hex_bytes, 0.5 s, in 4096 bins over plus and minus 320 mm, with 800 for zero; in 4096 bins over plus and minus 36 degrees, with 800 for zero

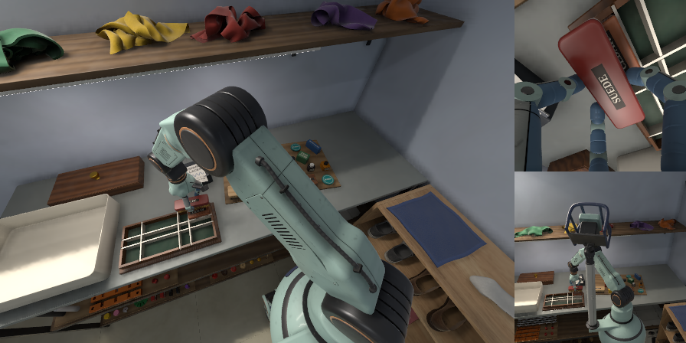R -268 658 362, -1 100 0, -70 0 -72, 44, tips 0 -27 145, 35 19 147, -21 8 144. Base. Head -19 53. Camera 765, 0 80 61, 100 0 0

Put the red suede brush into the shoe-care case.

707AE18098008157AFCD180080080080080080080480C803800800800800800
